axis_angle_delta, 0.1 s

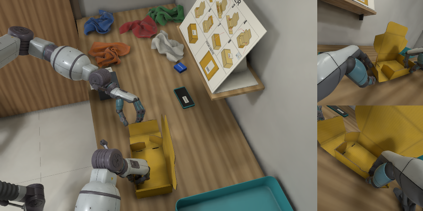R 602 -120 47, -12 0 -99, 99 -1 -12, 0, tips 24 48 153, 28 66 153, 6 64 153. L 649 153 73, -2 -74 -67, -95 22 -21, 34, tips 21 -31 153, 30 -85 155, 6 -85 154. Base. Camera 549 -699 1239, 16 61 -78, 96 -26 0

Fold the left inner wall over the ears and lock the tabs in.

right position: -0.2 -0.1 -1.0; rotation: -0.15 0.94 -0.30 0.8; thumb: 0.2 3.2 -1.5; index: 0.1 -1.8 -0.8; middle: 0.1 -0.9 -0.4
left position: 0.1 0.3 0.5; rotation: -0.65 0.12 -0.75 0.1; gripper: 3.4; thumb: 0.0 0.0 0.0; index: 0.0 -0.1 0.0; middle: 0.0 -0.1 0.0
